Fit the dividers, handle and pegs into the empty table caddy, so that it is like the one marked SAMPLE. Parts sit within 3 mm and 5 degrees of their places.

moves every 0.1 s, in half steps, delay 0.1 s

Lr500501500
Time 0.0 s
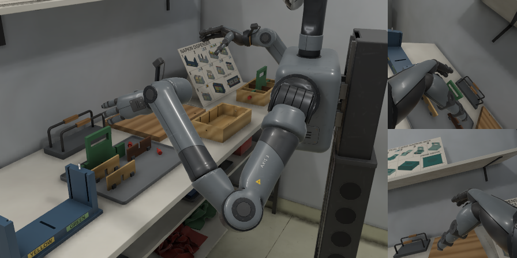C524 R516585655415545472452458577096t517487622i529606624m506607625r482607621e627640634 L450603534471538588589478539096t517513622i529394624m506393625r482393621e528636445

R496502495 Lt500497501i500502501m500501500r500503500
R488504489498498499500 Lt500488503i500506502m500504501r501506500
R473508476498496496500t500503501i500498501m500499500r500497500 Lt500496501i500504501m500505500
R458512460497494493500t500512503i500493502m500496500r501494500 Lt500498501m500502500r500504500
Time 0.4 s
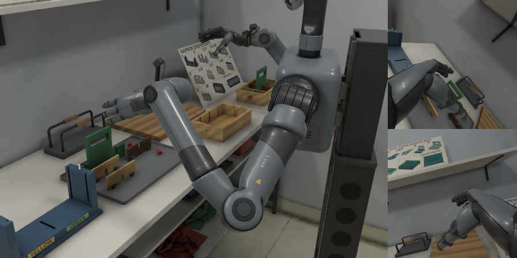C524 R513586652416546470451459577096t517488622i529606624m506607625r482606621e626639636 L450603535471538588589478539091t517505624i529399625m506396625r482398621e528636446

R444518445497492490500t500504501i500496501m500495500r500495500 Lt500491502i500505502m500504500r500503500
R432520437497492490500i500497500m500499500r500497500 Lt500498500i500502500m500502500
R429522431497492490500t500508502i499493501m500496501r500496500 Lt500498500i500504500m500504500r500505500
R427522430497490488500t500503500i500498500m500497500r500498500 Lt500501498i500502499m500504499
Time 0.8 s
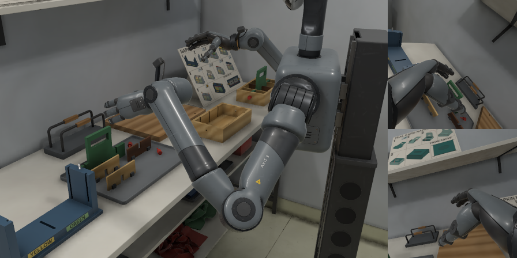C524 R499591639422551465443465575091t517494624i528599625m506603625r483601621e617635646 L450603535471538588589478539085t517502625i528402625m506400625r483402621e528636446

R427522430497490488500t500505500i500496500m500495500r500495500e420478546 Lt500499499i500503499m500504500r500505500
R427522430497490488500t500500499i500498500m500496500r500496500e414480537 Lt500497500i500504500m500505500r500504500
R428522429497490488500t500501499i500497500m500496500r500495500e410480529 Lt500495500i500505500m500505500r500505500
R428522429498490489500t500503500i500496500m500495500r500495500e406482521 Li499506500m500505500r500505500
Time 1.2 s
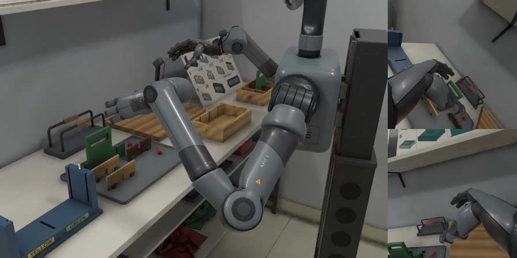C524 R483596624430557458435473571081t517499624i528595625m506598625r483595621e599630654 L450603535471538588589478539078t517500624i528407625m506405625r483408621e528636445

R426522427498490489500t500504500r500495500e401486510 Lt500496500m500505500r500505500
R425522429498490489500t500504500i500497500m500495500r500495500e400488499 Lt500496500i500505500m500505500r500504500
R425524429498490489500t500504500i500497500m500495500r500495500e401492488 Lt500496500i499505500m500505500r500505500
R426524427498490486500t500504500i500496500m500495500r500495500e401494480 Lt500496500i499505500m500505500r500505500
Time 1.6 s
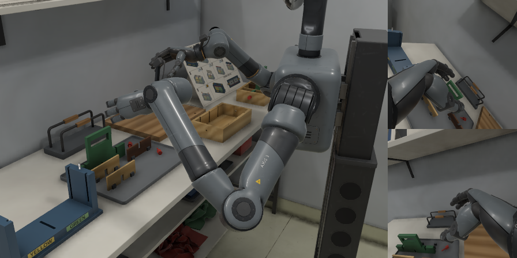C524 R467602609438562452428480567072t517503624i528591625m506592625r484589621e578628655 L450603535471538588589478539066t517495624i527413625m506411624r484413621e528636445

R428522426499490487500t500504500m500495500r500495500e404494473 Lt500496500i500505500m500505500r500505500
R426522427499490487500t500504500i500496500m500495500r500495500e410492465 Lt500496500i500505500m500505500r500505500
R426522427498490489500t500503500i499492500m500495500r500495500e414492458 Lt500496500i500505500m500505500r500505500
R426524427498490489500t500504500i500496500m500495500r500495500e419490454 Lt500496500i500505500m500505500r500505500
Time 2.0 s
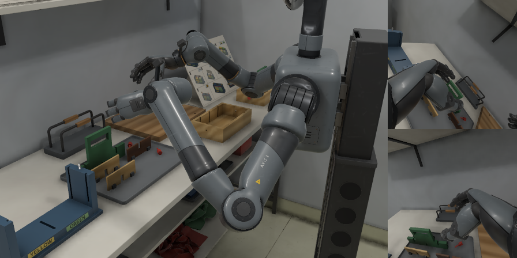C524 R451608594448568448422488561062t517507624i527585625m506586625r484583621e558626647 L450603535471538588589478539056t517491624i527419625m506417625r484419621e528636445

R426524427501490488500t500509500i499493500m500495500r500495500e422486451 Lt500491500i500505500m500505500r500505500
R428522426501490488500t500504500m500494500r500495500e424482445 Lt500496500i500505500m500505500r500504500
R429524427501490488500t500508500m500495500r500495500e430482443 Lt500492500i500505500m500505500r500505500
R431526431501490488500t500503500i500495500m500495500r500495500e437480440 Lt500496500i500505500m500505500r500505500
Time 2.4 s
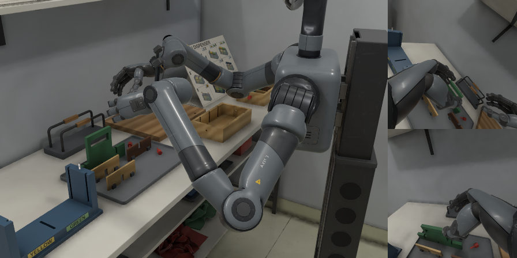C524 R435613579459572445417495556049t517514624i526579625m506579625r485577621e541622636 L450603535471538588589478539044t517484624i526425625m506423625r485425621e528636446

R442526441500492490500t499503500i499494500m500494500r500496500 Lt500496500i500505500m500505500r500505500
R457526454500494493500t499503500 Lt500496500i500504500m500505500r500504500
R474520474500496497500t500504500 Lt500496500m500505500
R488514489t501508499i500495499m500498499 Lt500495500m500503500
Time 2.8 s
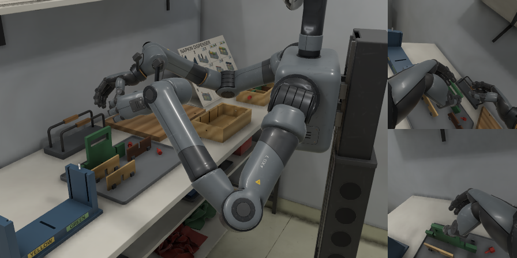C524 R426619569466574443414500552039t517518624i526573625m506574625r485574621e533619628 L450603534471538588589478539033t517479624i526430625m506429625r485430621e528636445

R498506496t500502500i500500499m500499500 Lt500492498i500505499m500502499
Lt500498500i500501500m500501500
Ri500502500
R500500500 Lm500500501
Li500499500
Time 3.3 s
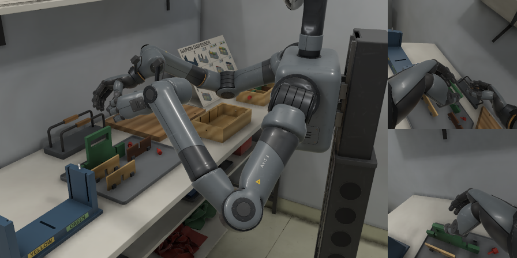C524 R425620569465574443414500552036t517520624i526573624m506573625r485574621e533619627 L450603534471538588589478539028t517476624i525432625m506431625r485430621e528636446

Li500499500
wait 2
R502516504
R504532508
R505552513500502500500
